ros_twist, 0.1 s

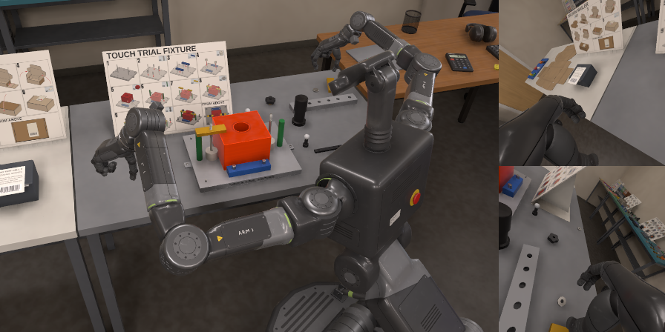R 552 -525 115, 0 1 -100, 86 51 0, 53, tips 15 13 125, 24 81 125, 7 81 126, -10 40 66, -21 39 59. L 523 449 213, 0 0 -100, -89 -45 0, 61, tips 15 -9 125, 24 -85 125, 6 -84 126, -10 -41 66, -22 -40 59. Base. Camera -336 926 1084, 49 -56 -67, -74 -68 4

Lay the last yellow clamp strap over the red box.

right_twist: {linear: {x: -0.011, y: -0.167, z: -0.167}, angular: {x: 0.00, y: -0.03, z: 0.47}}
right_gripper: {position: 0.053}
right_thumb: {thumb_x: 0.000, thumb_y: 0.000, thumb_z: 0.000}
right_index: {index_x: 0.000, index_y: 0.000, index_z: 0.000}
right_middle: {middle_x: 0.000, middle_y: 0.000, middle_z: 0.000}
right_ring: {ring_x: 0.000, ring_y: 0.000, ring_z: 0.000}
right_little: {little_x: 0.000, little_y: 0.000, little_z: 0.000}
left_twist: {linear: {x: 0.000, y: 0.000, z: 0.000}, angular: {x: 0.00, y: 0.00, z: 0.00}}
left_gripper: {position: 0.060}
left_thumb: {thumb_x: 0.000, thumb_y: 0.000, thumb_z: 0.000}
left_index: {index_x: 0.000, index_y: 0.000, index_z: 0.000}
left_middle: {middle_x: 0.000, middle_y: 0.000, middle_z: 0.000}
left_ring: {ring_x: 0.000, ring_y: 0.000, ring_z: 0.000}
left_little: {little_x: 0.000, little_y: 0.000, little_z: 0.000}
cmd_vel: {linear: {x: 0.000, y: 0.000}, angular: {z: 0.00}}
